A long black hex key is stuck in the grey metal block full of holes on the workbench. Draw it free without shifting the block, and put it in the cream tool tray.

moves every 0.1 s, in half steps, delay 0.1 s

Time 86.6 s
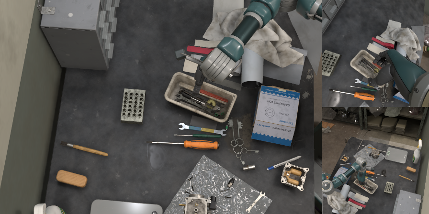C571 R520861390473590467523540589060t515508625i521582626m504584625r488582622l472584611e583815442

Rr500508500
hold
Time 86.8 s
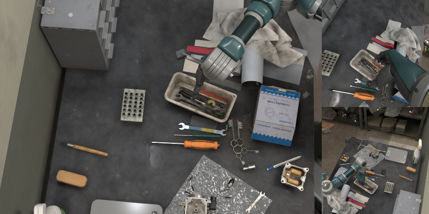C571 R520861390473590466523540589078t515500625i521593626m504593625r487592622l473591608e583815442

hold
hold
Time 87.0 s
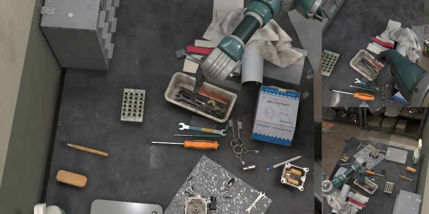C571 R520861390473590466523540589080t515499625i521594626m504594625r488595622l472595607e583815442

hold
hold
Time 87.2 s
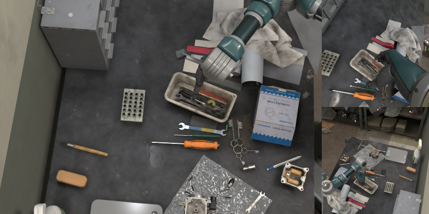C571 R520861390473590466523540589080t515499625i521594626m504594625r488595622l472595607e583815442

hold
hold
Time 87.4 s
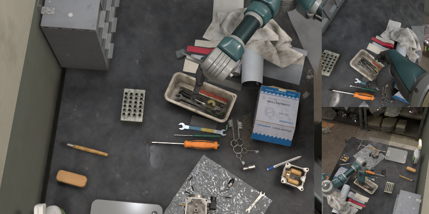C571 R520861390473590466523540589080t515499625i521594626m504594625r488595622l472595607e583815442

hold
hold
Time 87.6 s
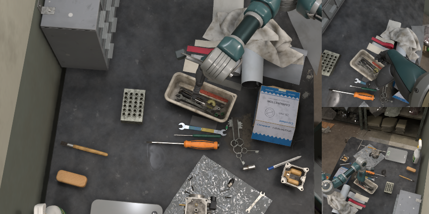C571 R520861390473590466523540589080t515499625i521594626m504594625r488595622l472595607e583815442

done
